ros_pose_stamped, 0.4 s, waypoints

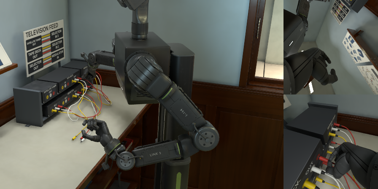R 224 -812 140, 64 0 -77, -47 -80 -39, 0, tips 14 30 91, 16 45 92, 5 37 60, -8 34 53, -18 33 48. L 285 156 292, 91 3 41, 17 89 -43, 11, tips 14 -23 91, 14 -56 92, 6 -37 63, -8 -34 56, -18 -33 50. Base. Camera 344 1396 892, -20 -91 -36, -98 21 3
right_pose: {position: {x: 0.2236, y: -0.8117, z: 0.1404}, orientation: {x: -0.892, y: 0.300, z: -0.319, w: 0.110}}
right_gripper: {position: 0.0000}
right_thumb: {thumb_x: 0.0138, thumb_y: 0.0303, thumb_z: 0.0906}
right_index: {index_x: 0.0159, index_y: 0.0449, index_z: 0.0921}
right_middle: {middle_x: 0.0052, middle_y: 0.0365, middle_z: 0.0597}
right_ring: {ring_x: -0.0080, ring_y: 0.0337, ring_z: 0.0530}
right_little: {little_x: -0.0179, little_y: 0.0333, little_z: 0.0478}
left_pose: {position: {x: 0.2845, y: 0.1556, z: 0.2916}, orientation: {x: -0.141, y: 0.525, z: -0.193, w: 0.817}}
left_gripper: {position: 0.0106}
left_thumb: {thumb_x: 0.0143, thumb_y: -0.0231, thumb_z: 0.0907}
left_index: {index_x: 0.0143, index_y: -0.0557, index_z: 0.0921}
left_middle: {middle_x: 0.0056, middle_y: -0.0369, middle_z: 0.0626}
left_ring: {ring_x: -0.0083, ring_y: -0.0339, ring_z: 0.0557}
left_little: {little_x: -0.0180, little_y: -0.0330, little_z: 0.0502}
base: {forward: 0.0000, left: 0.0000, turn_left: 0.000}

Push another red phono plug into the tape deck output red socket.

right_pose: {position: {x: 0.2348, y: -0.8180, z: 0.1430}, orientation: {x: -0.893, y: 0.299, z: -0.320, w: 0.109}}
right_gripper: {position: 0.0005}
right_thumb: {thumb_x: 0.0154, thumb_y: 0.0396, thumb_z: 0.0857}
right_index: {index_x: 0.0179, index_y: 0.0359, index_z: 0.0871}
right_middle: {middle_x: 0.0052, middle_y: 0.0365, middle_z: 0.0577}
right_ring: {ring_x: -0.0080, ring_y: 0.0347, ring_z: 0.0510}
right_little: {little_x: -0.0181, little_y: 0.0333, little_z: 0.0475}
left_pose: {position: {x: 0.2855, y: 0.1552, z: 0.2913}, orientation: {x: -0.142, y: 0.525, z: -0.194, w: 0.817}}
left_thumb: {thumb_x: 0.0144, thumb_y: -0.0225, thumb_z: 0.0907}
left_index: {index_x: 0.0143, index_y: -0.0555, index_z: 0.0920}
left_middle: {middle_x: 0.0055, middle_y: -0.0369, middle_z: 0.0627}
left_ring: {ring_x: -0.0085, ring_y: -0.0341, ring_z: 0.0549}
left_little: {little_x: -0.0174, little_y: -0.0331, little_z: 0.0496}
base: {forward: 0.0007, left: 0.0001, turn_left: 0.001}
